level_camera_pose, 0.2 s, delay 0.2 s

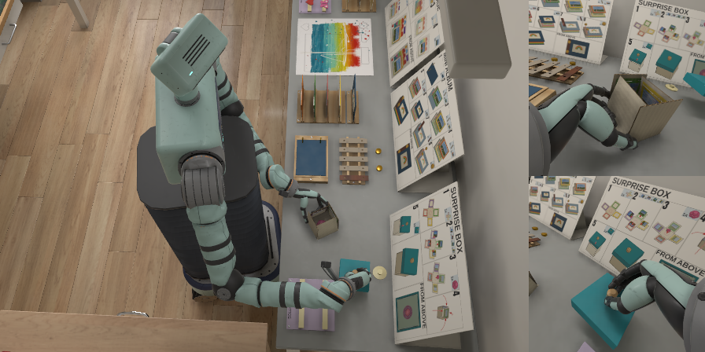R 184 1508 471, -6 87 49, 99 0 12, 12, tips 13 27 104, 19 52 105, 6 52 105. L 84 1583 694, 30 57 -76, -92 -4 -39, 47, tips 11 0 104, 18 -90 103, 5 -31 85. Base. Camera 1603, -5 88 47, 100 6 0
R546877368494587549599500512012t500500500i500500500m500500500 L521896424530557424408496461047t500500500i500500500m500500500 B500500500

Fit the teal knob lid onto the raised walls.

R537866388482587547593500536000t501508498i499497499m499496499 L521896423530557424408496461033t499486500i500509502m500499500
